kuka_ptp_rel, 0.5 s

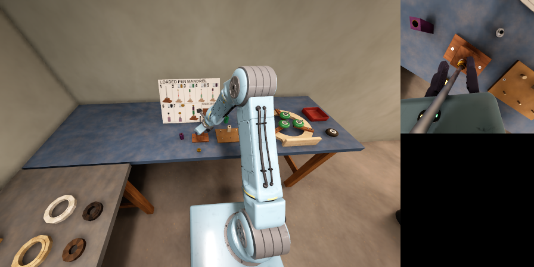R joints -3 39 6 111 58 18 79, 603 133 899, 34 35 -87, 70 -71 -1, 36. Torso joints 521. Camera 19 179 1507, 67 -5 -74, -7 -100 0

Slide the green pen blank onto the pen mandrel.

PTP_REL {A1 -3.20, A2 -4.51, A3 -5.18, A4 0.57, A5 -5.65, A6 5.44, A7 4.27}
